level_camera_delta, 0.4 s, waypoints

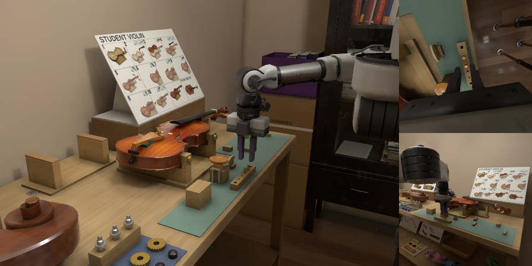R 136 406 969, 0 100 0, 88 0 -48, 22. Base. Camera 464, 0 33 95, 100 0 0

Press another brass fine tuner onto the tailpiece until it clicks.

R500509500500500500500
